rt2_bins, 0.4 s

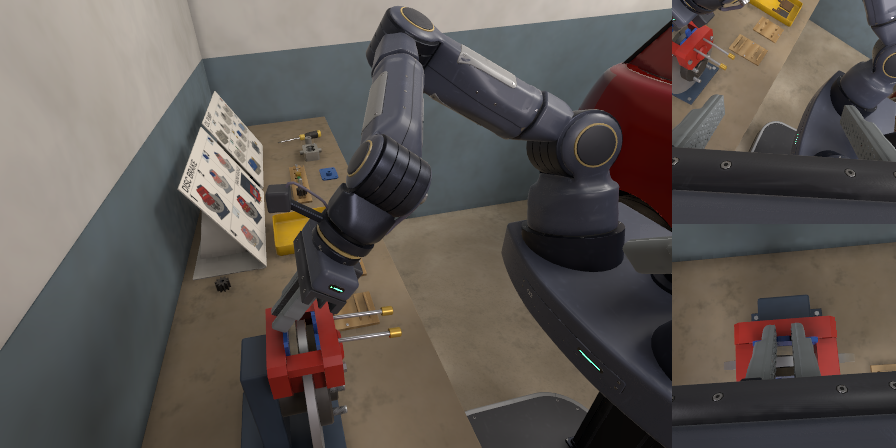R 590 -24 1041, 62 -2 -79, -3 -100 1, 13. L 299 165 1259, 10 -77 -63, -92 -31 24, 110. Base. Camera 566 319 1400, -13 -82 -56, -98 20 -7

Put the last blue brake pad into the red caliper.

0 128 128 118 128 129 128 194 128 128 128 128 128 128 0 128 128 128
